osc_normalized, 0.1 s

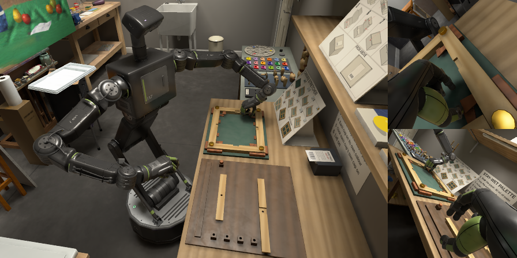R 384 -221 152, 8 50 -86, 14 85 51, 36, tips 15 22 124, 24 72 125, 6 72 125, -10 40 66, -22 39 59. L 353 482 36, 1 0 -100, 89 45 0, 18, tips 15 -24 124, 15 -70 125, 7 -43 74, -10 -40 66, -21 -39 59. Base. Camera 933 -697 926, -52 60 -61, 77 64 -3

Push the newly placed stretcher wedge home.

[0.000, 0.000, 0.000, 0.000, 0.000, 0.000, 0.26, 0.000, 0.000, 0.000, 0.000, 0.000, 0.000, 0.000, 0.000, 0.000, 0.000, 0.000, 0.000, 0.000, 0.000, 0.000, 0.000, -0.008, 0.029, 0.000, 0.000, 0.000, 0.64, 0.000, 0.000, 0.000, 0.000, 0.000, 0.000, 0.000, 0.000, 0.000, 0.000, 0.000, 0.000, 0.000, 0.000, 0.000, 0.000, 0.000, 0.000]
